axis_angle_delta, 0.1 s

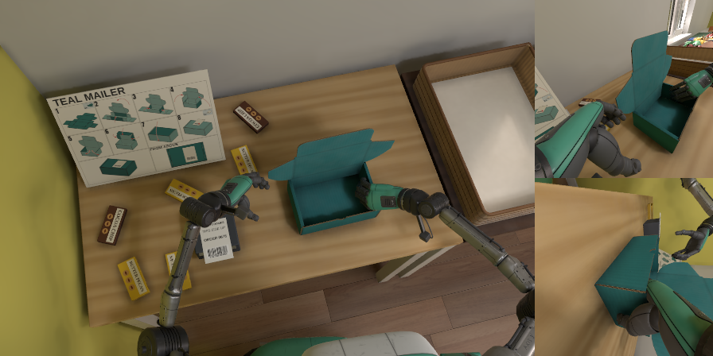R 599 -150 835, 68 8 -73, -18 98 -7, 4, tips 15 43 123, 21 62 124, 4 62 124, -12 62 121, -27 63 109. L 535 171 954, -11 -49 -87, -95 30 -5, 72, tips 15 -3 125, 21 -90 126, 4 -90 125, -13 -91 122, -27 -89 109. Base. Camera 134 163 2121, 37 -1 -93, -3 -100 0

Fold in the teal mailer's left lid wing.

right position: -0.1 0.1 -0.6; rotation: -0.80 -0.32 0.51 0.3; gripper: 0.0; thumb: 0.0 2.2 -1.0; index: 0.0 -0.8 -0.3; middle: 0.0 -0.5 -0.2; ring: 0.0 -0.3 -0.1; little: 0.0 0.1 0.0
left position: 2.4 0.6 0.3; rotation: -0.30 0.26 0.92 13.5; gripper: 7.2; thumb: 0.0 0.0 0.0; index: 0.0 0.0 0.0; middle: 0.0 0.0 0.0; ring: 0.0 0.0 0.0; little: -0.1 -0.4 -0.1
base: 0.0 0.0 0.0
